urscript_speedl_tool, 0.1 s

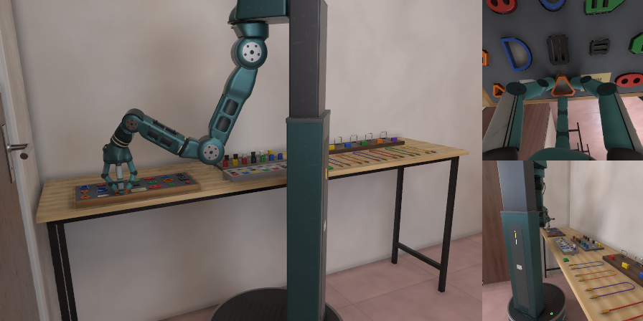R -418 389 1250, 0 100 0, 98 0 -21, 31, tips 0 -24 152, 21 12 152, -20 12 152. Base. Camera 426, -1 24 97, 100 3 0

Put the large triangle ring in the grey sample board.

speedl(in_tool([0.000, 0.000, 0.000, 0.00, 0.00, 0.00]), a=5)
rq_move(201)
set_thumb([0.000, -0.025, -0.001])
set_index([0.010, 0.010, 0.000])
set_middle([-0.020, 0.000, 0.000])
set_base([0.000, 0.000, 0.00])
